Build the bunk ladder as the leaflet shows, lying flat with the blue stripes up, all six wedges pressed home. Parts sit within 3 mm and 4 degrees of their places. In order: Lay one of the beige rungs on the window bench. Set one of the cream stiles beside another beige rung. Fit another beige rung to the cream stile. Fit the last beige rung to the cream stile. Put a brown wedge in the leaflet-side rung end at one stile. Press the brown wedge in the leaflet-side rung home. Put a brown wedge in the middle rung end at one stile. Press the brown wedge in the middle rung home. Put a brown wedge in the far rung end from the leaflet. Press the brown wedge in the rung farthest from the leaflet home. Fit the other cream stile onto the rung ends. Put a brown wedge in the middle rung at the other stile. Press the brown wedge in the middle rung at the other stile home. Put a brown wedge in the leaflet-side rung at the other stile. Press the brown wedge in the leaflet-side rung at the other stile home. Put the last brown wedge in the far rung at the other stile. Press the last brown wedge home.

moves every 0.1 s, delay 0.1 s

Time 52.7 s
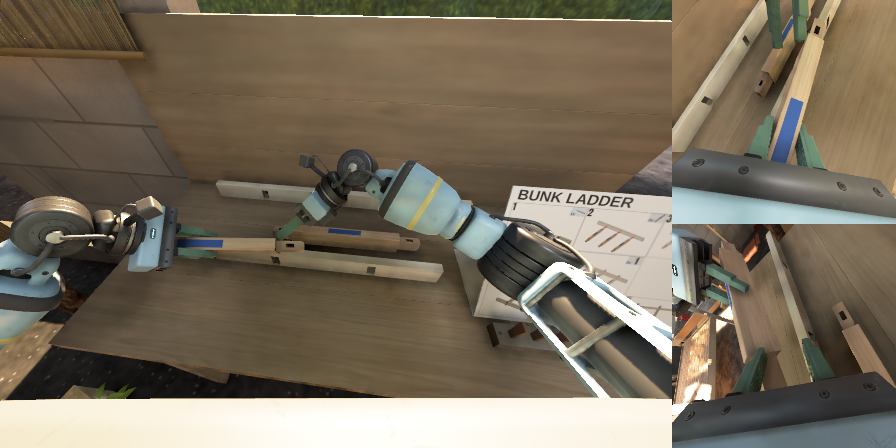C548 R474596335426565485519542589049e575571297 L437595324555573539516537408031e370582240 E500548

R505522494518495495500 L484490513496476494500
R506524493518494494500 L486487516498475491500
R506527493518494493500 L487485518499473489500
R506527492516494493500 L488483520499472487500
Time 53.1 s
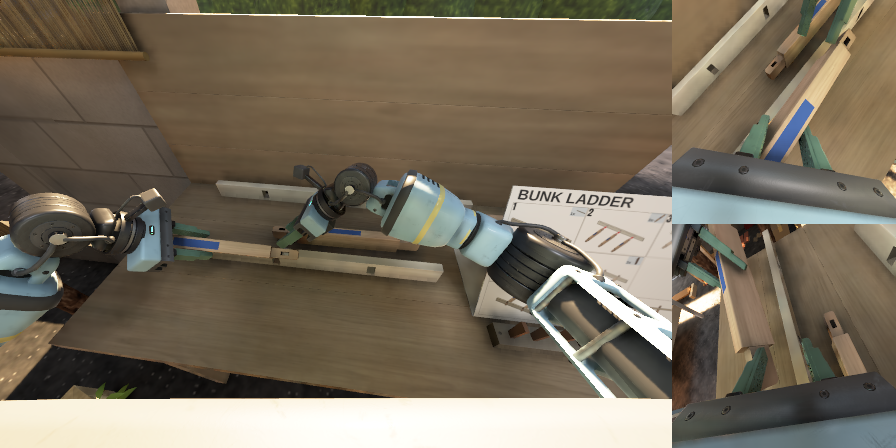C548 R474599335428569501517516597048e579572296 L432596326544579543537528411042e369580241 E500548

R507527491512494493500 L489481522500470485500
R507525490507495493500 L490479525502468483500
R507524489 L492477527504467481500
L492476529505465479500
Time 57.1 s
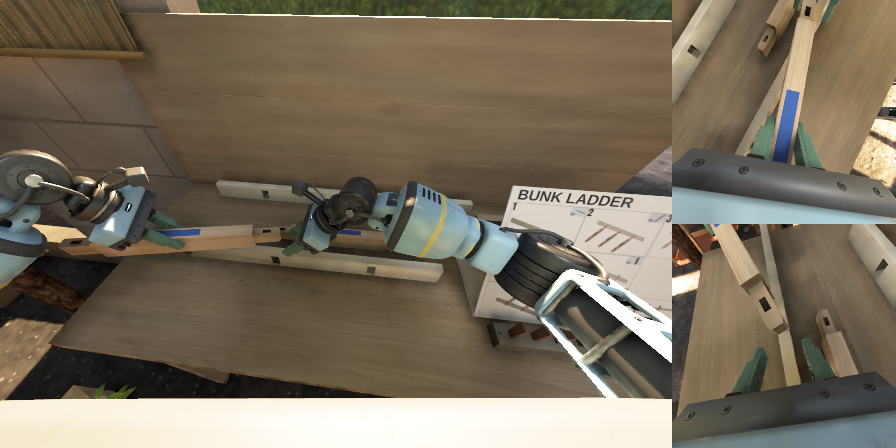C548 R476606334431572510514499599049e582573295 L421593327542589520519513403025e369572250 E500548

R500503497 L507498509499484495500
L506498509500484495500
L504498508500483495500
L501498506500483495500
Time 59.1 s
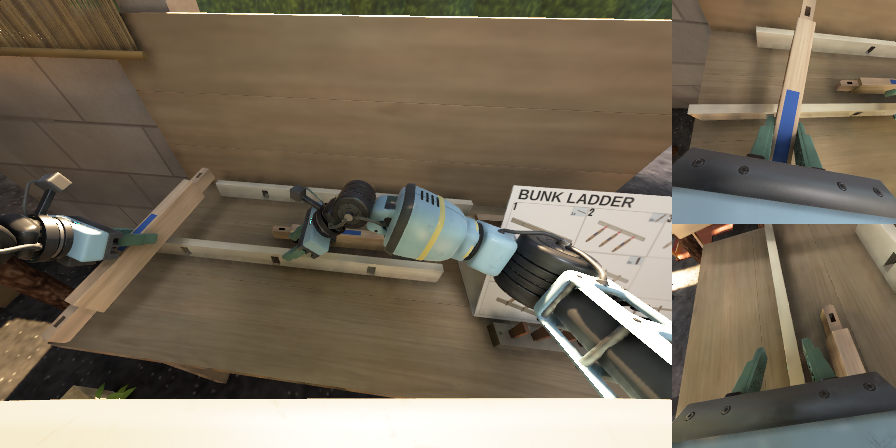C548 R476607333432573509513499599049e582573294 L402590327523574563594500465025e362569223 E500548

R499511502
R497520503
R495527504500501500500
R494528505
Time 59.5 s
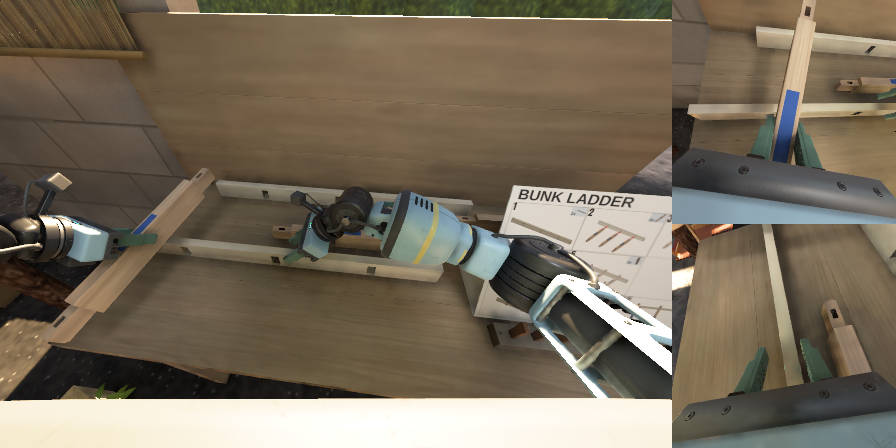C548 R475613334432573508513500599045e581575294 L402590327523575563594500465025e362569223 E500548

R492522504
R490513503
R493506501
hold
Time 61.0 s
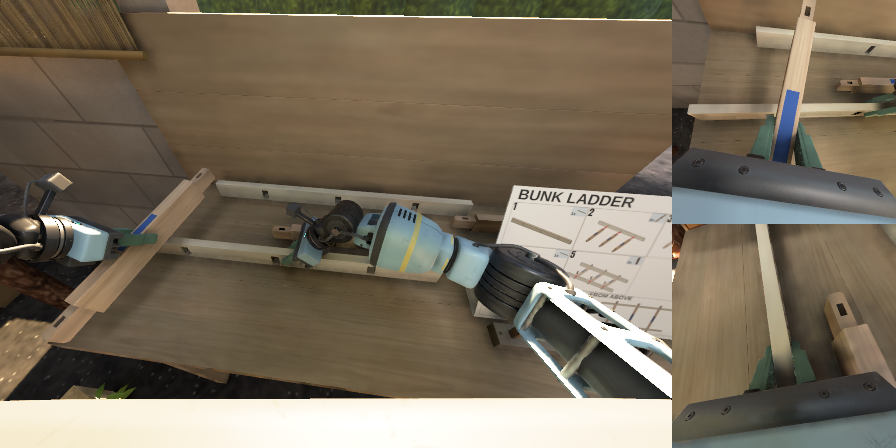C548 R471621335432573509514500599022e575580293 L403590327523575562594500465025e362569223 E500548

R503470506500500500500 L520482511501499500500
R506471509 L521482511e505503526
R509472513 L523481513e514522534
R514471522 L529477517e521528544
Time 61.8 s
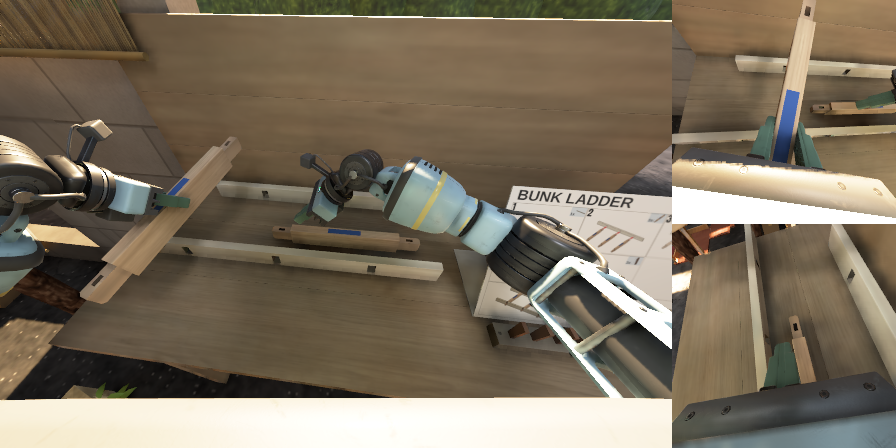C548 R481599350432573509514501599000e578568297 L423575338523574563594500466025e370574251 E500548

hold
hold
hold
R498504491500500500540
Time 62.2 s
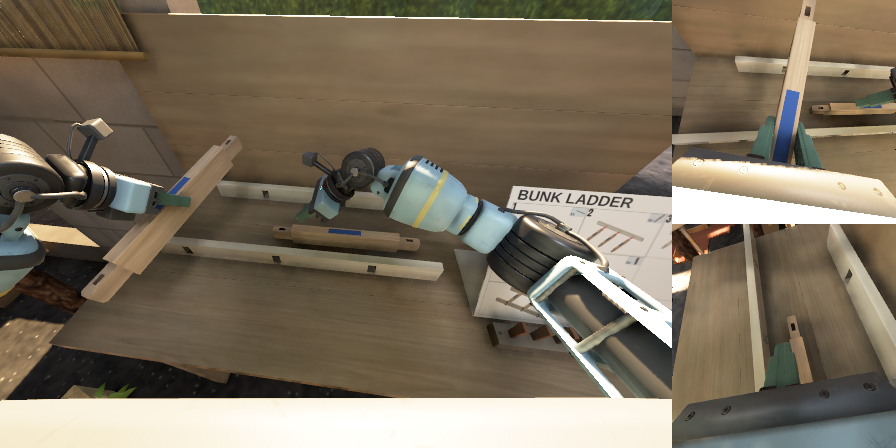C548 R481599350432573509513501599000e578567298 L423575338523574563594500466025e370574251 E500548

R495508481500499500540
R492514472500499500540
R491516467501499500538
R492514471
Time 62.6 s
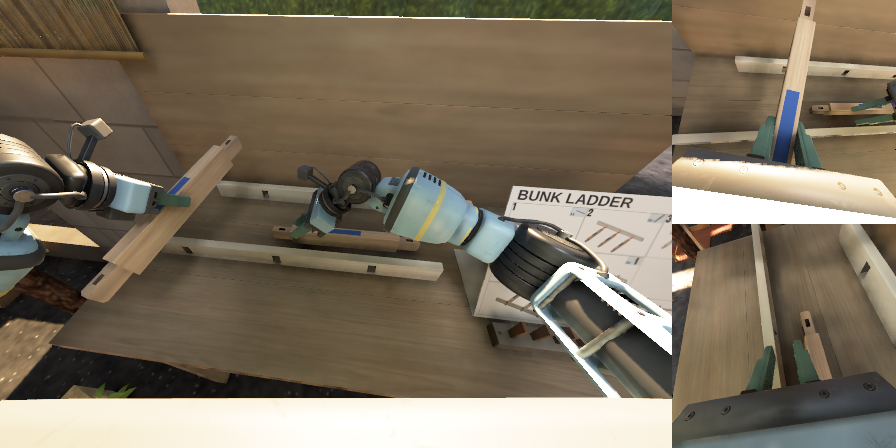C548 R478605339433573508512500599041e581571296 L423575338523574563594500466025e370574251 E500548

R495509480
R498504490
hold
hold
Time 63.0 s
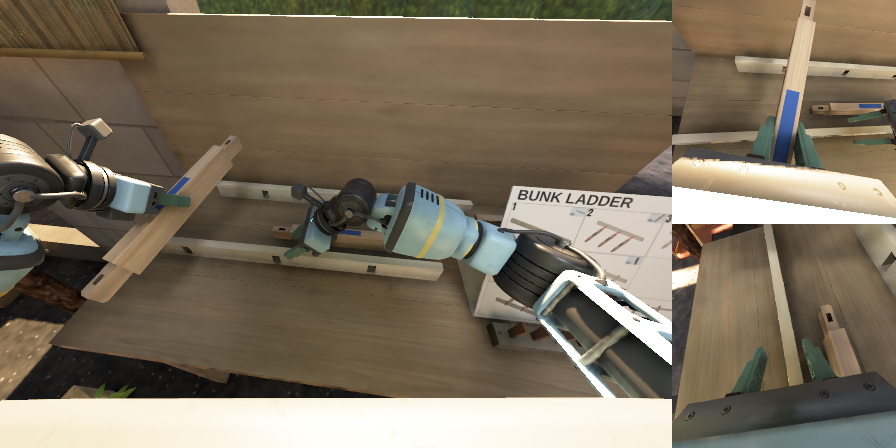C548 R476607334432573509512500599050e582573295 L423575338523574563594500466025e370574251 E500548

R498511501499500500496
R496522503
R495528504500501501500
R494528504
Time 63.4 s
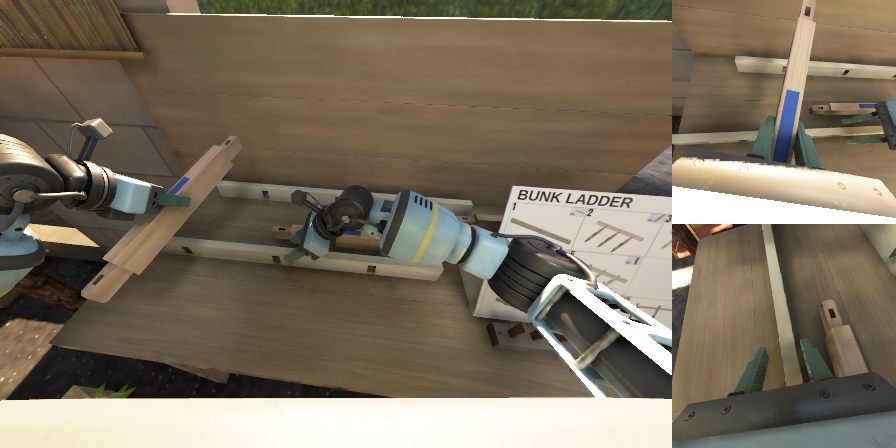C548 R475615335432573508513500599046e580577293 L423575338523574563594500466025e370574251 E500548

R491522503
R490513502
R493505501
hold
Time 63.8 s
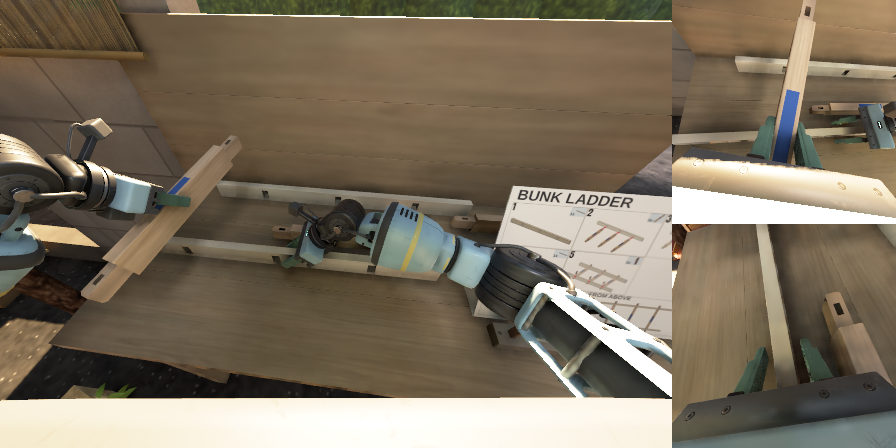C548 R471622336432573508513501599046e576580293 L423575338523574563594500466025e370574251 E500548

hold
R501500500500500500460
R500500500500500500460
R500500500500500500460
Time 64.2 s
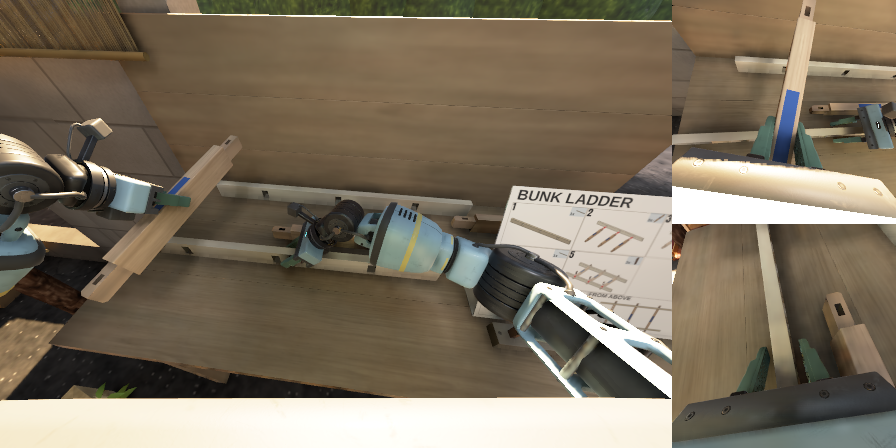C548 R471622336432573509513500599034e575580293 L423575338523574563594500466025e370574251 E500548

R500500500500500500473
hold
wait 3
R500490500
R501478501
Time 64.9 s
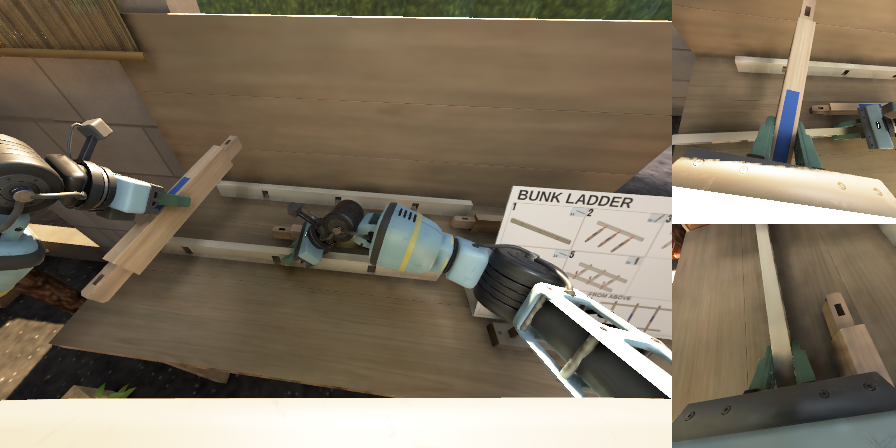C548 R471621336432573509513501599022e576580293 L423575338523574563594500466025e370574251 E500548

R504464508
R510458515
R516460524
R520466531
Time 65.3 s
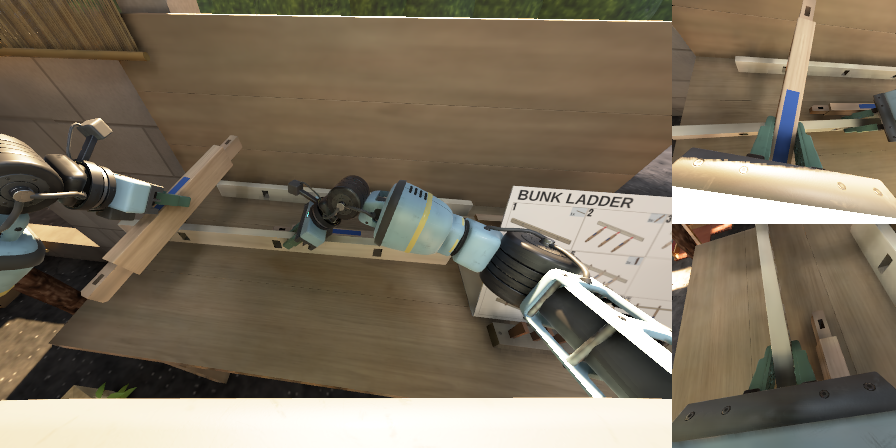C548 R474607340433573508512500599022e577574295 L423575338523574563594500466025e370574251 E500548

R524476537
R526485540
R526501540
R523516536
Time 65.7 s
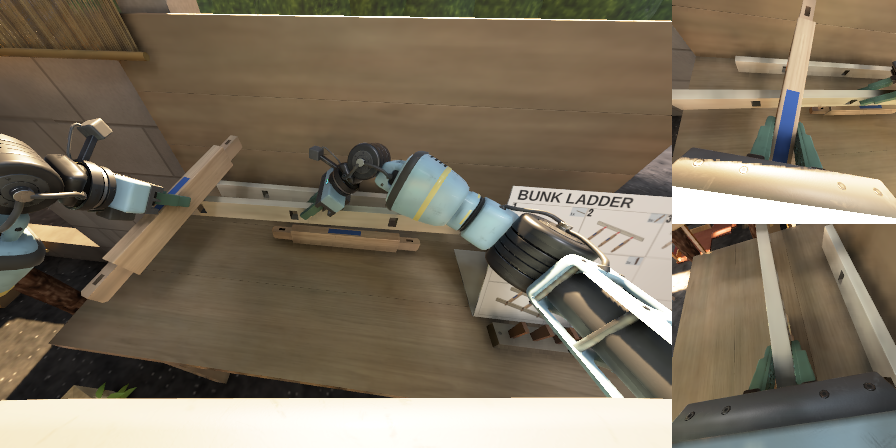C548 R485598356432573507511501599022e578567298 L423575338523574563594500466025e370574251 E500548

R518531527
R511539517
R505535507
R502524502
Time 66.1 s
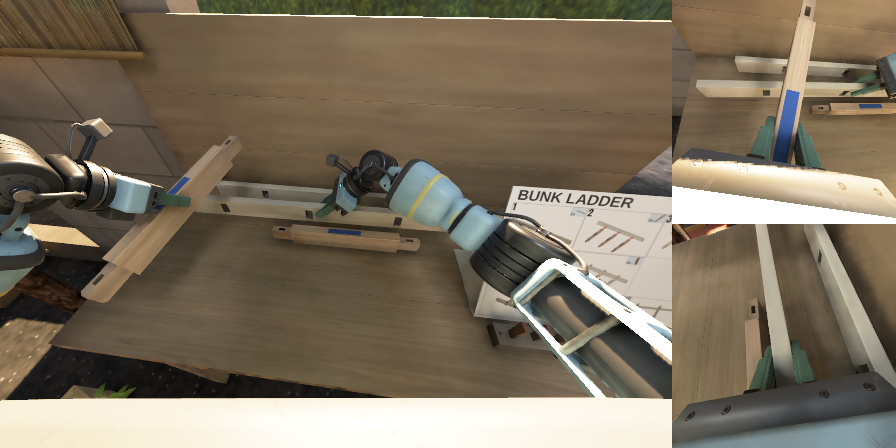C548 R492612366432573508512501599022e572569297 L423575338523574563594500466025e370574251 E500548

R501511500
hold
R500499500
hold
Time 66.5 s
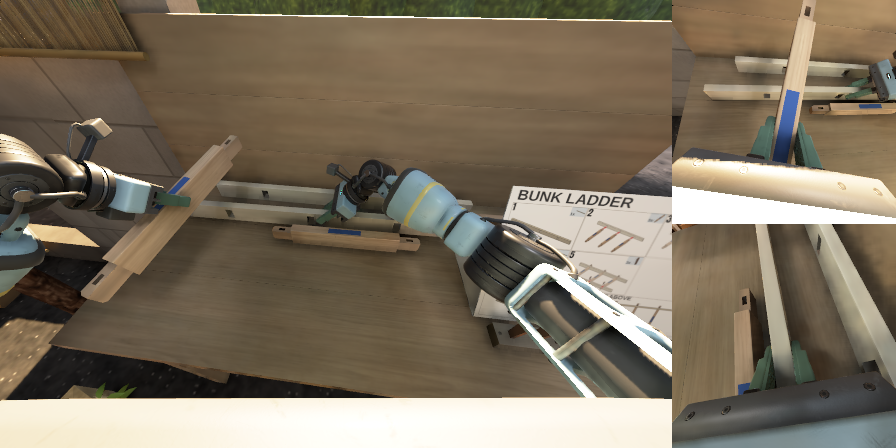C548 R492617367432573508513501599022e570572297 L423575338523574563594500466025e370574251 E500548

R500499500
R500504503
R500509506501500501500
R500511505
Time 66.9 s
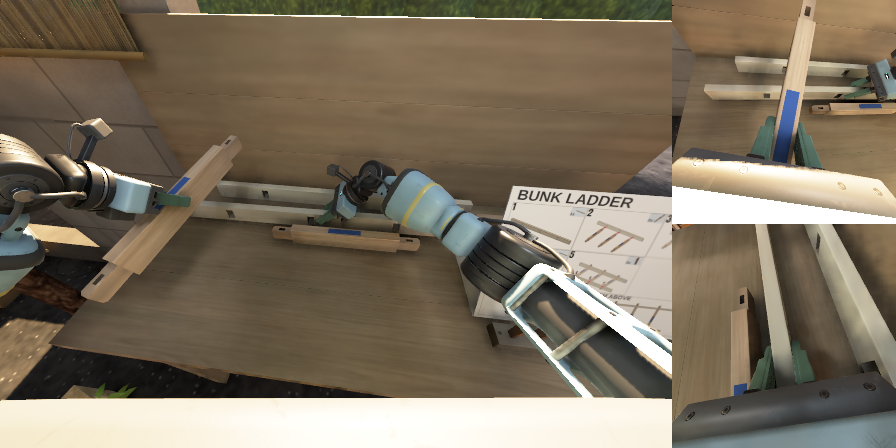C548 R492619368432573508512500599022e569572297 L423575338523574563594500466025e370574251 E500548

R501508502
R501504500500501501500
hold
hold
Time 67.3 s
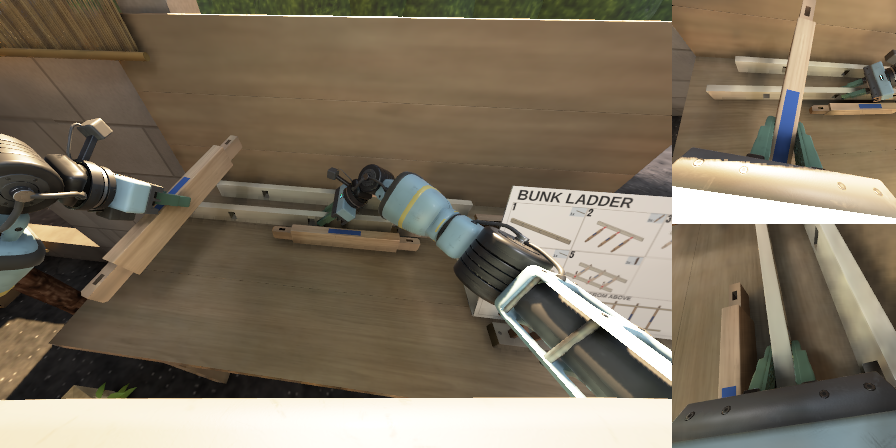C548 R492622369432572509513500599022e566573297 L423575338523574563594500466025e370574251 E500548

hold
L492505493500498500500
L483510486499495500500
L477512481499493500500
L474514478498492500500e482480462
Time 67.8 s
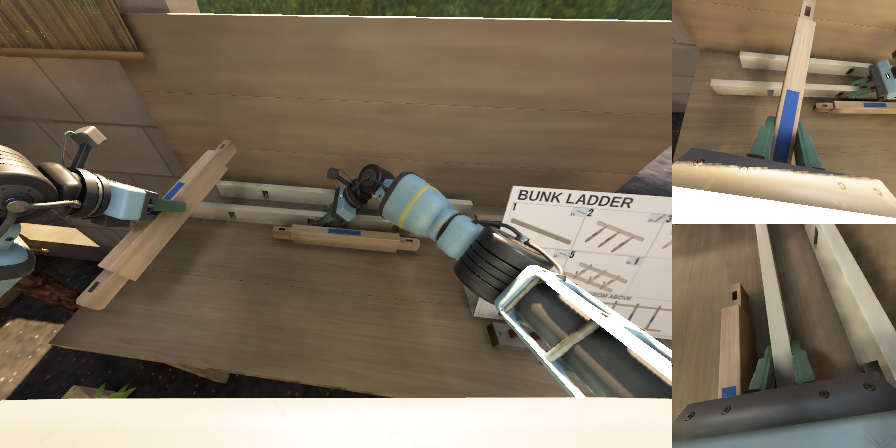C548 R492621369432572509513500599022e566573297 L418578335520575564596500470025e366572242 E500548

L474515477498492501500e484481461
L475515478498493501500e495502467
L476516480498493501500e505524472
L479517483499494500500
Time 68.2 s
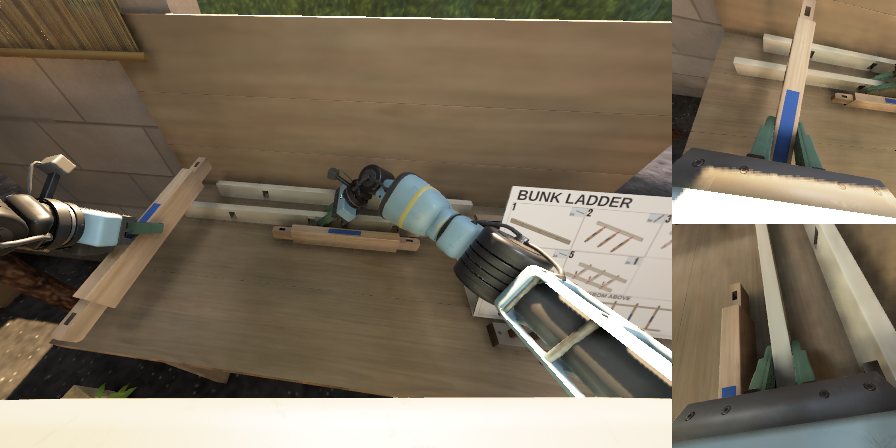C548 R492622369431572509513500599022e566573297 L408584326513576564598500480025e362569230 E500548

L486519488499495500500
L492515494
L497506498
hold
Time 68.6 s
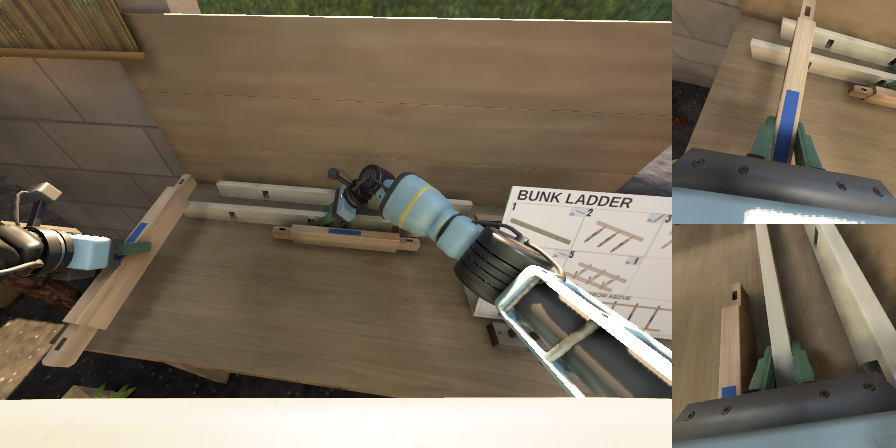C548 R492622369431572509513500599022e566573297 L401592321508577563599500487025e365578221 E500548

hold
hold
L506509500499499500500
L512520499497499500500
L519531499496499501500
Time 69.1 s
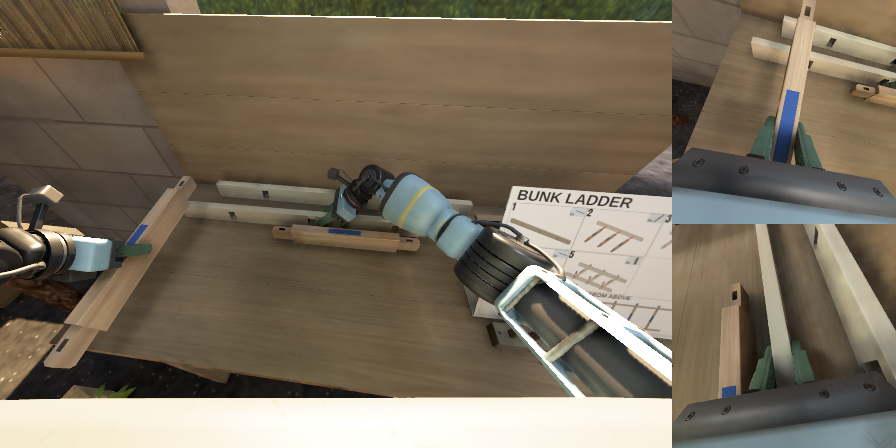C548 R492622369431572509513500599022e566573297 L402595321508578562599500488025e366579222 E500548

L523538499495499501500
L524541498494500501500
L522539498495500500500
L517532500496499500500
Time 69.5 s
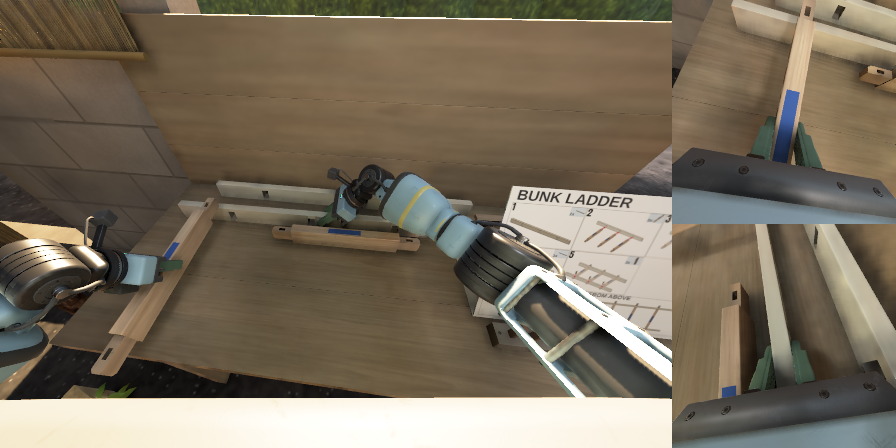C548 R492622369431572509513500599022e566573297 L412612320506583556599501489025e370586226 E500548

L510525502
L504516504
L501510506
L501504509
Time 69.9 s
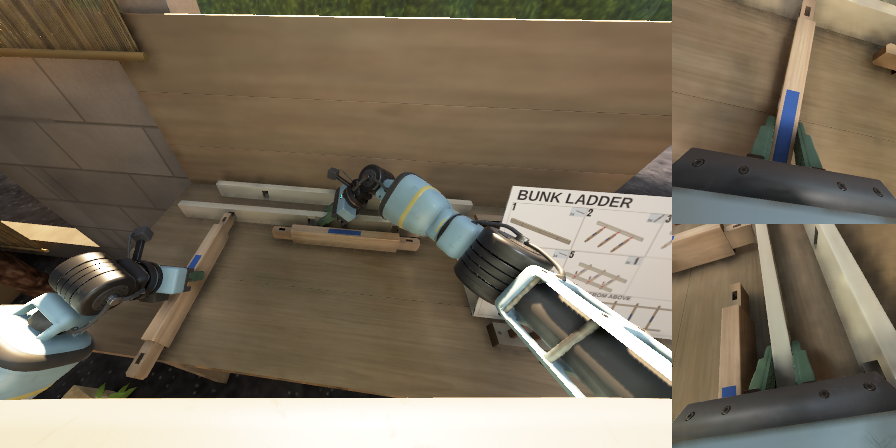C548 R492622369431572509513500599022e566573297 L415622321505585553599500490025e374591228 E500548

L501501511
L501499511
L502499511
L502499515
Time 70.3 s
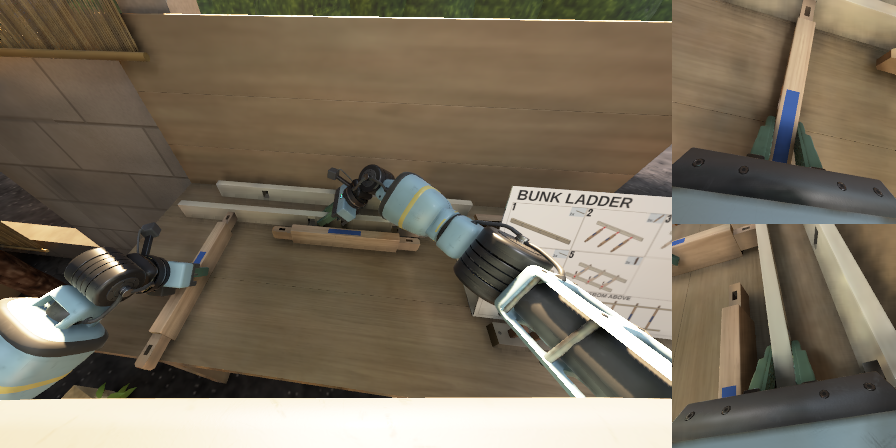C548 R492622369431572509513500599022e566573297 L416623325505585553599500490025e375592231 E500548

L502499520
L502498522
L503498521
L502499517
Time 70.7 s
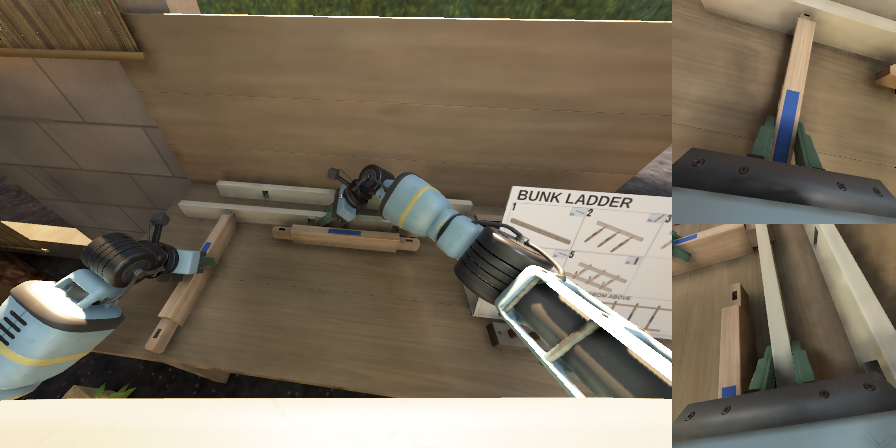C548 R492622369431572509513500599022e566573297 L417623333505585553599500490025e379594238 E500548

L502499512
L501499506
R500502499
hold
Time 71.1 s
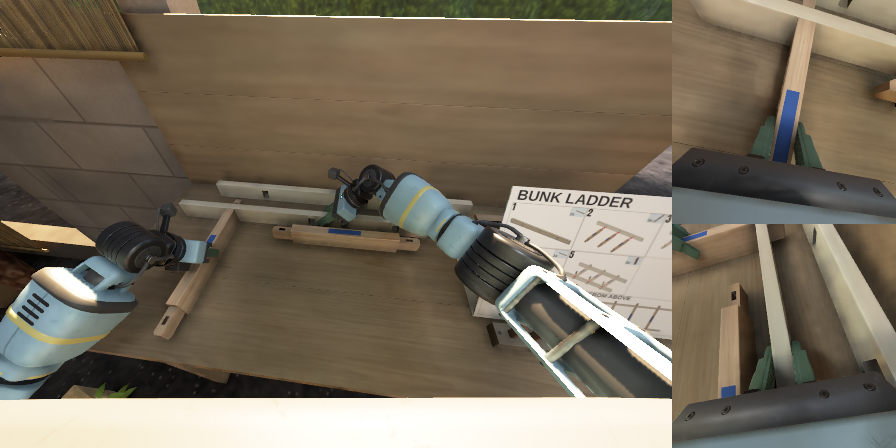C548 R493622369431572509514500599022e567573297 L418622338505585553599500490025e381595243 E500548

hold
R500501499 L500500500501500500520
R500501499500499499520 L500498500
R500500500 L501490498
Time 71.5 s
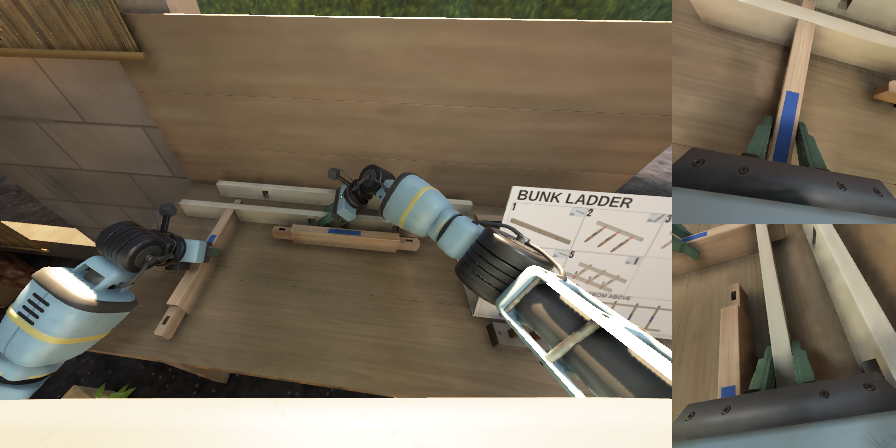C548 R492622369432572509514500599027e567573297 L418622339505584553599500489045e381595243 E500548

R500498500 L501479495500502500500
R502488499 L502467492502507500500
R505478496500500500532 L504461489503511500500
R507467488 L507465488504514499500
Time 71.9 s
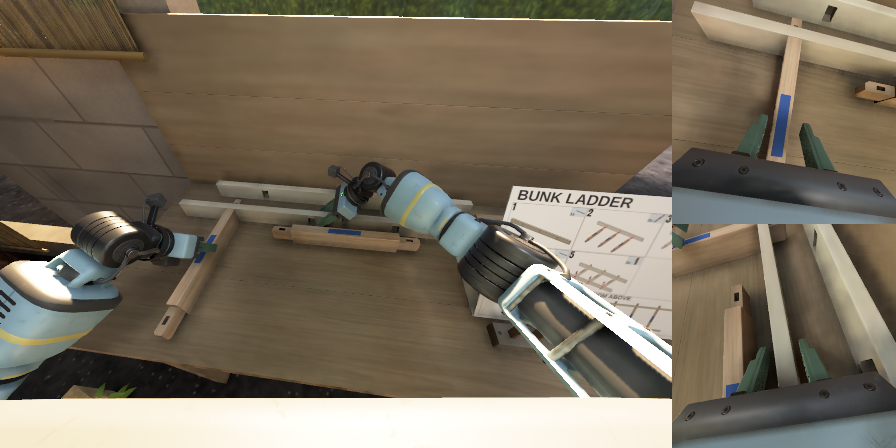C548 R493618369432573509513500599049e568572297 L419611336509583555598501483045e378592243 E500548

R507464477 L508474489505516498500
R502474464500499499500 L508482491505517498500
R497490456499498499500 L508486492505517498500
R495501461 L508489492505517497500
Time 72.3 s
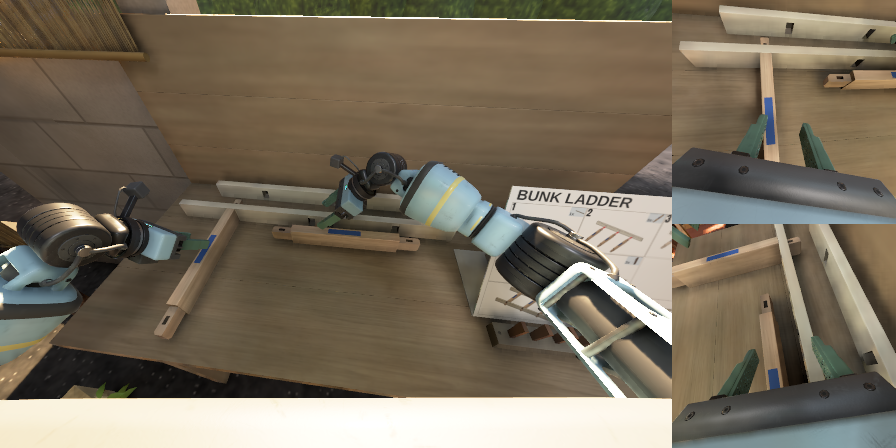C548 R495606357433573509513499599074e582570296 L422600332524579557592501460045e372585239 E500548

R495504474500499500500 L508492491504517497500e495496489
R497504487 L508493492504516497500
R499502495499499500500 L508494493504516496500
L506496494503513497500
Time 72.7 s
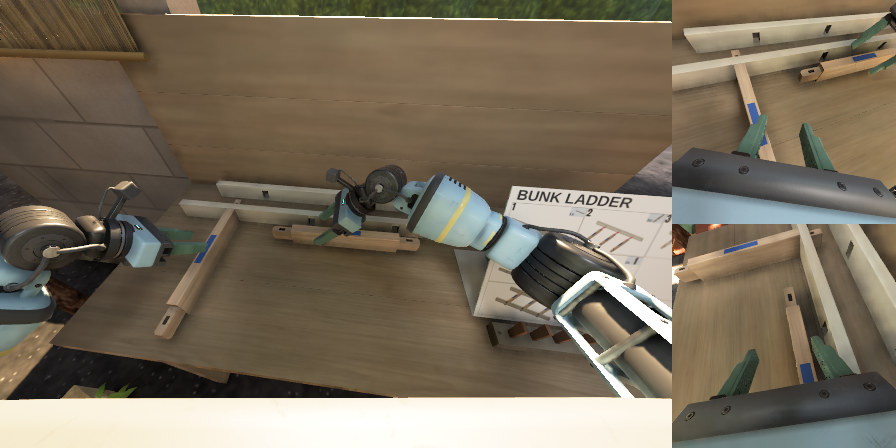C548 R493608347433574508511500599074e589572293 L426596328544573553577500436045e369583234 E500548

L504497495502509498500
L502499497501505499500
hold
hold
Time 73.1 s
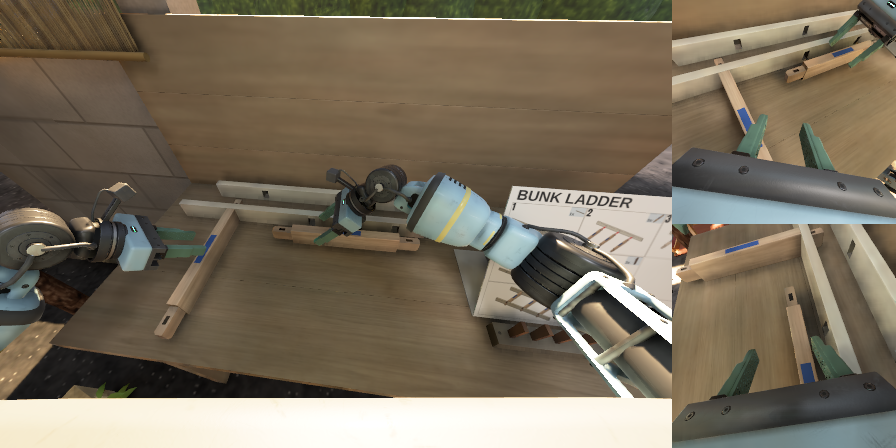C548 R493608347433574507511500599074e589572293 L427596326550571550571500429045e369582233 E500548

R499510503500500500496
R499520505500501499500
R498527505
R496527505501501500500
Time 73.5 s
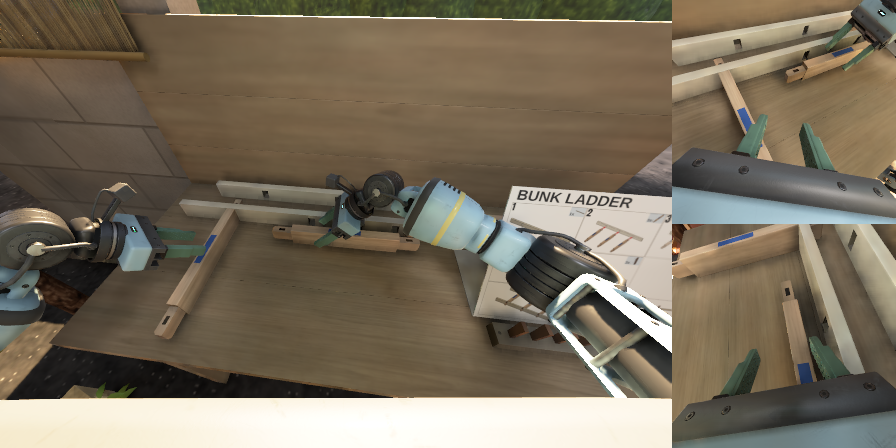C548 R493613349434574508512500599070e587574293 L427596326550571550571500429045e369582233 E500548

R493522504
R491512503
R493506501
hold
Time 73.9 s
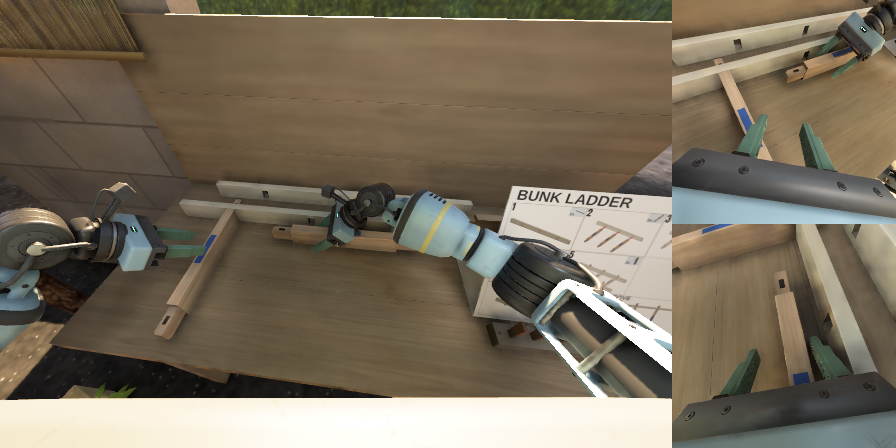C548 R490621350434574509512500599070e582578293 L427596326550571550571500429045e369582233 E500548

hold
R501499500500500500460
R500499500500500500460
R500500500500500500460
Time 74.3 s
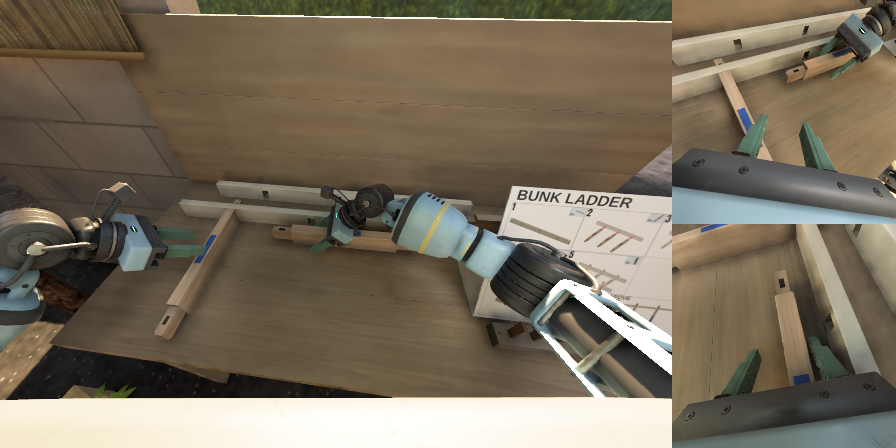C548 R490621350434574509512500599053e582578293 L427596326550571550571500429045e369582233 E500548

R500500499500500500460
R500500499500500500462
hold
R500500501
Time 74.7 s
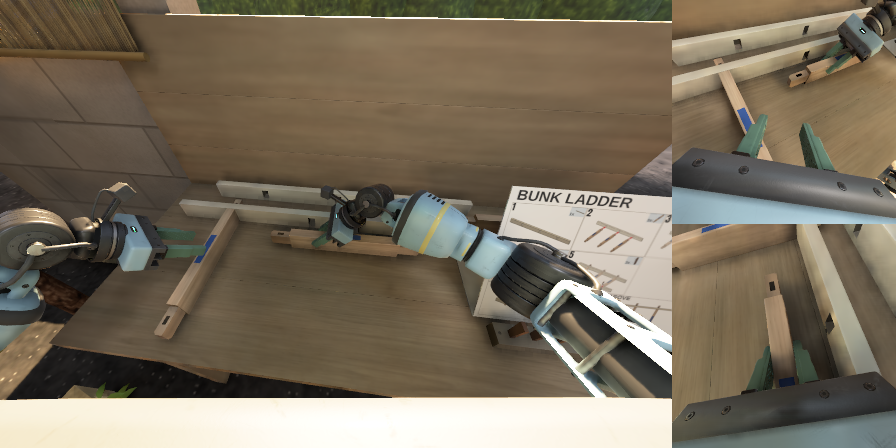C548 R490621350433574509512500599026e582578292 L427596326550571550571500429045e369582233 E500548

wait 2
R500500500
hold
R500498500 L501500502
R500489500 L505503510500504500500
R499478500500502500500 L510507519500508500500
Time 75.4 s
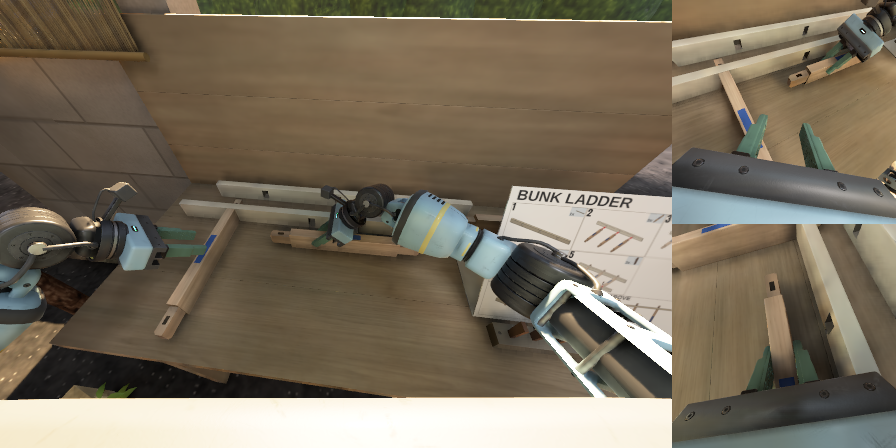C548 R490621350433574509512500599025e582578292 L427596327550571550570500429045e369582233 E500548

R497471497500508500500 L516510531499512501500
R495470493500513500500 L520513540499515501500
R494476492500516501500 L522513544500517501500
R493484491500517502500 L523514544500517501500
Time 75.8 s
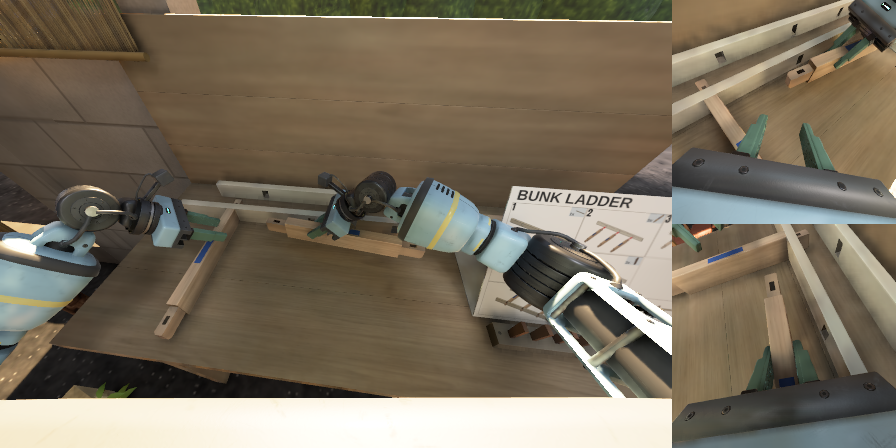C548 R488609348435574518527499596025e586574294 L435601342559572538555499416045e377586249 E500548

R493488490501518502500 L522514543500517501500
R492491490501518502500 L520513541500516501500
R493493490500518501500 L516510533500512502500
R493494490500518501500 L511507522500508501500
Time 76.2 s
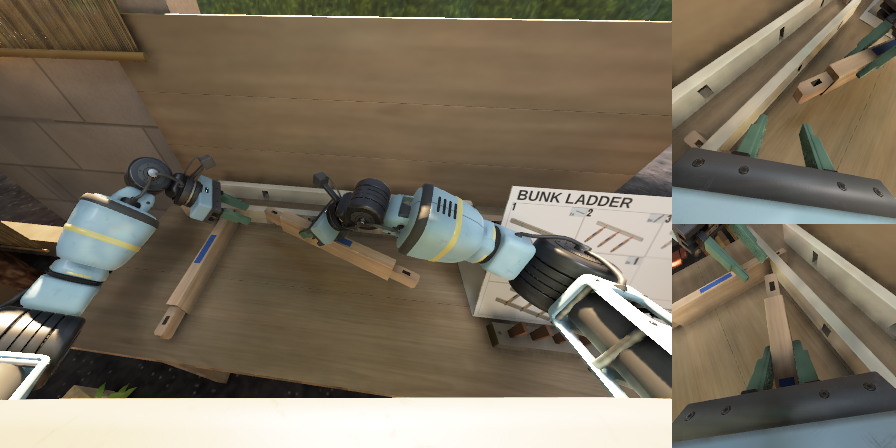C548 R484604344441571539555499584025e587575293 L445607361566573520530499405045e396584276 E500548

R493495490501518501500 L504504511500504501500
R493496490501518501500 L500502503
R494496490501519501500
R494498491502519501500
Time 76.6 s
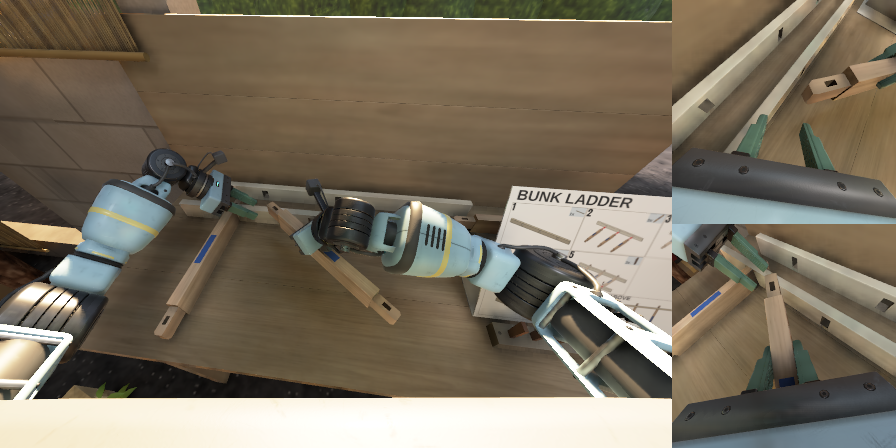C548 R482602340451569553573500568025e583578292 L447608364566573517526499403045e399582279 E500548

R494500490502518501500
R494501490501518501500e477507500
R495502489501518501500e477498504
R495504489501517500500e478492506
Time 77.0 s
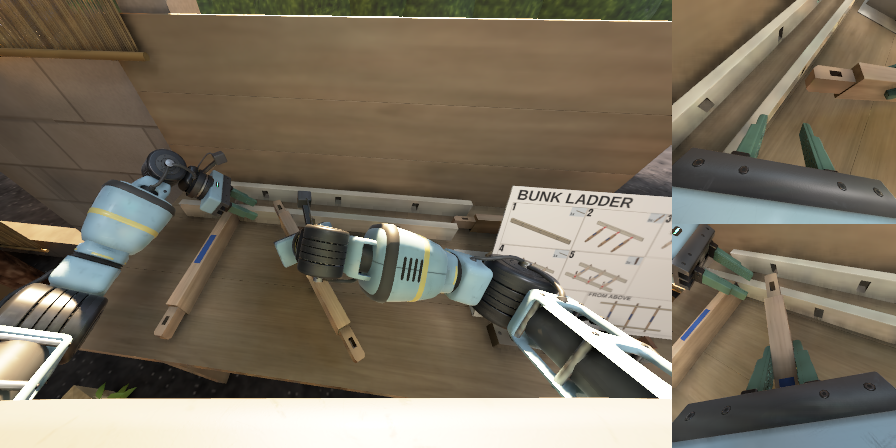C548 R479602336467567567589500545025e574583291 L447608364566573518527500404045e399582279 E500548

R496507491501514500500e481487507
R498510494500510500500e487485508
R500507497500505500500e494490506
R500503499e498496502
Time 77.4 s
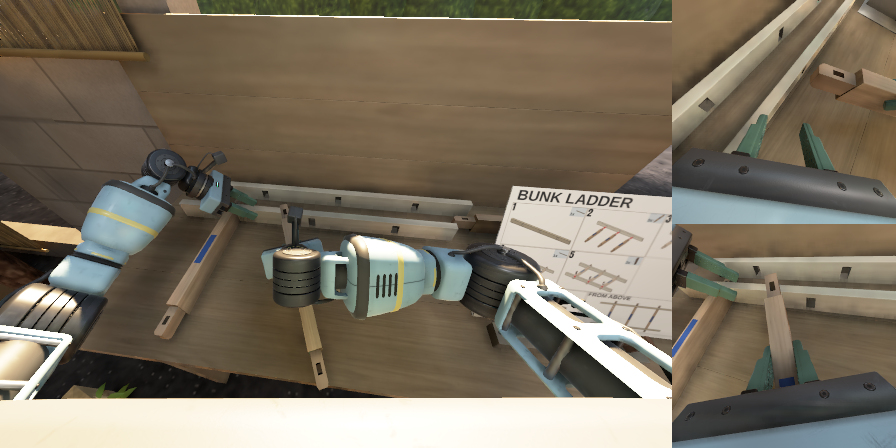C548 R478606332480565573596500527025e566578294 L447608364566573518527500404045e399582279 E500548

hold
R500499500499500500500
hold
hold
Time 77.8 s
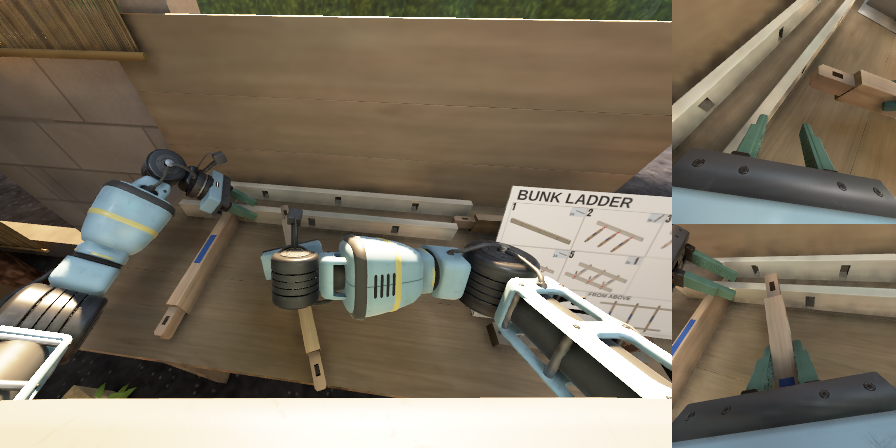C548 R478606333480565573596500526025e565578294 L447608364566573518527500404045e399583279 E500548

B499500496
R500500499 B498498484
B496496468
B494494452
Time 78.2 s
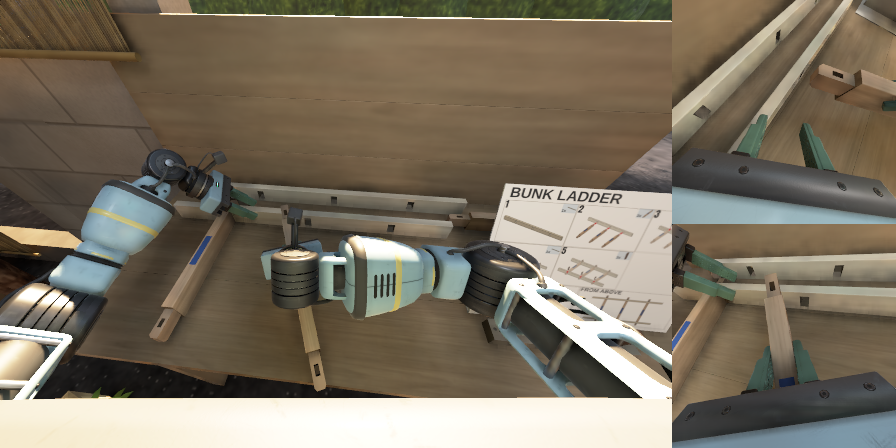C548 R478606332480565573596499526025e565578295 L447608364566573518527500404045e398583278 E500548

B493492441
B492491435
B491492433
B492493436
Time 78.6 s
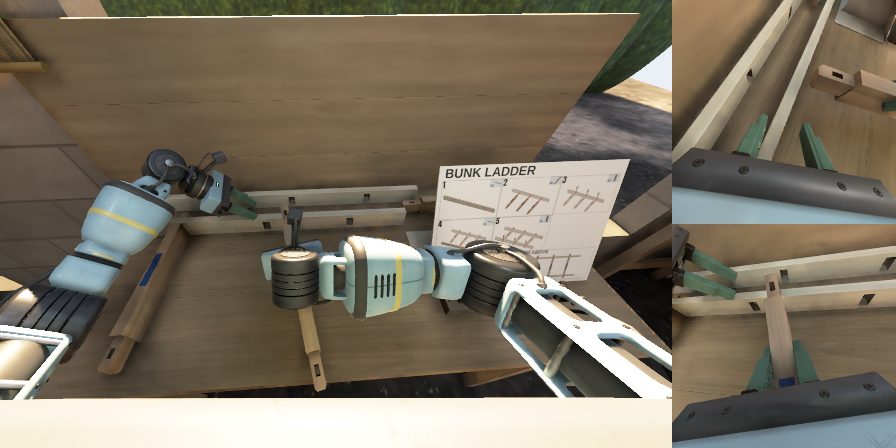C548 R478606332480565573596500526025e563578296 L447608364566573518526499404045e396583277 E500548

B493493444
B495494457
B497496472
B498499488
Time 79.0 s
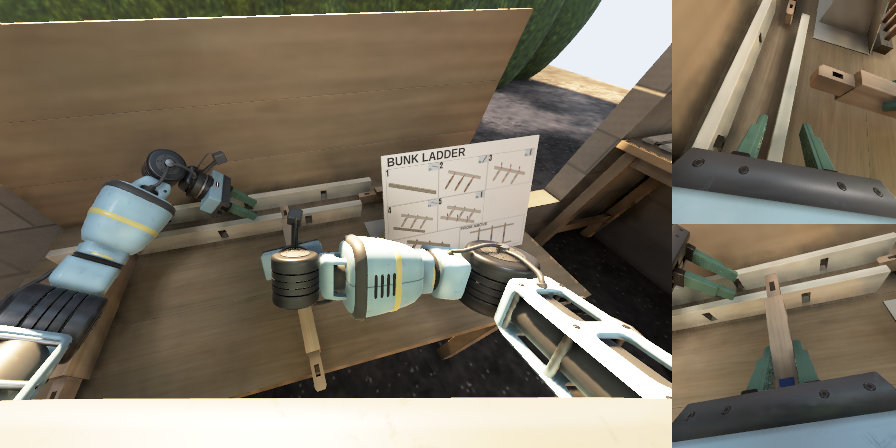C548 R478606332480565573596500527025e564578295 L446607364566573518527500404045e397583278 E500548

hold
hold
hold
hold
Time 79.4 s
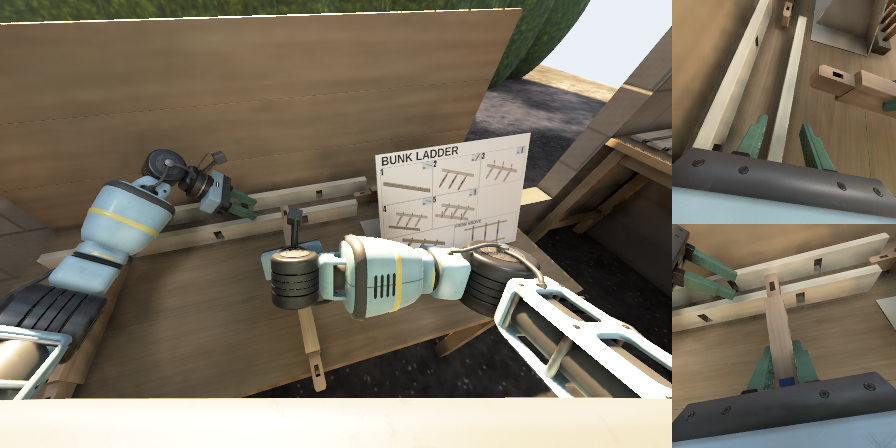C548 R478606332480565573596500526025e566578294 L447608364566573518527500404045e399583279 E500548

L501500500
hold
hold
R505505501498500499500e505494503 L502511501
R511510503496501499500e509489505 L505522501500501500500
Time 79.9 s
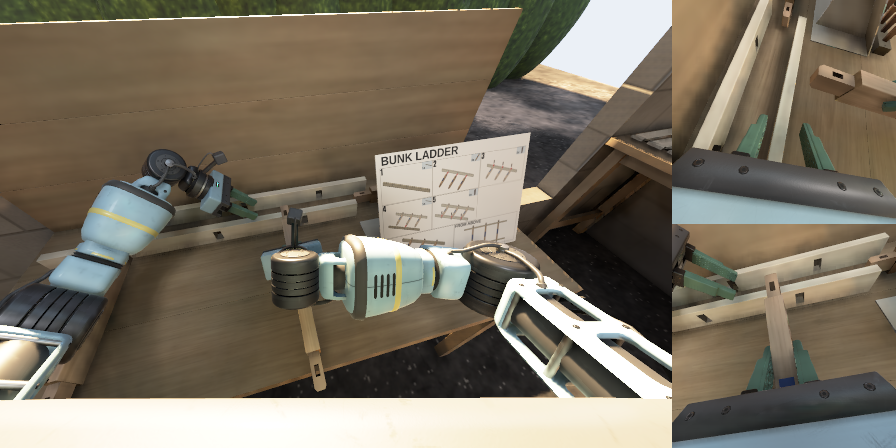C548 R478607332480566573596500527025e566577295 L447608364566573518527500404045e399583279 E500548

R513513505496502499500e511487506 L507528502
R513513504496501499500e510487505 L508527503
R514513504495501499500e511493503 L510522502
R513513504495501499500e510499500 L510513503501500500460
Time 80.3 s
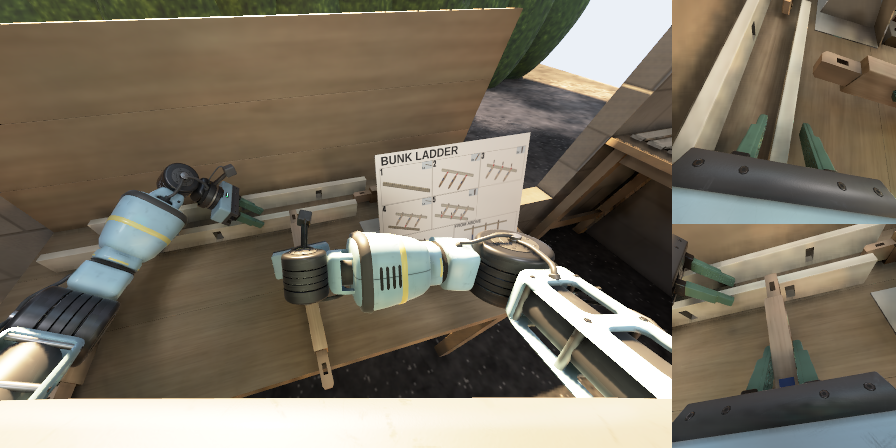C548 R483612334482569570597500525025e570573296 L449619364566573517526499403045e402586279 E500548

R512514504496501499500 L507506502501500500460
R508512503497501499500 L503501501500500500461
R505511502
R502510502
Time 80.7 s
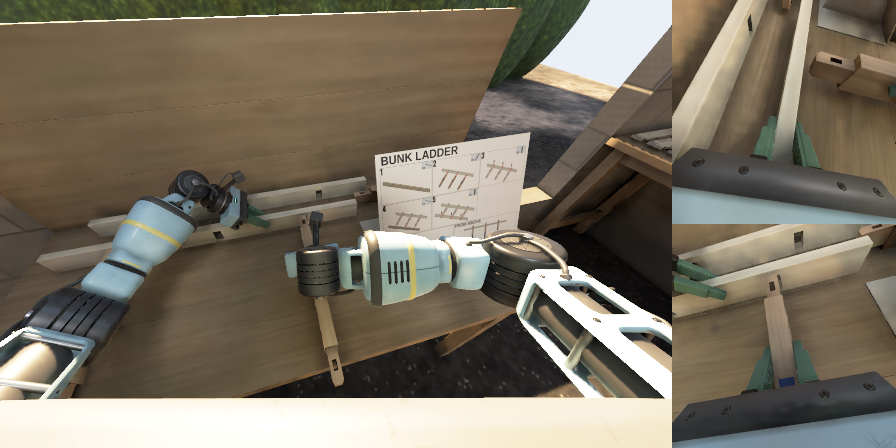C548 R488617336484573566597500523025e573573296 L452622365566573517525500403022e404587280 E500548

R500509504
R499507505
R497504507499500500500
R497501510
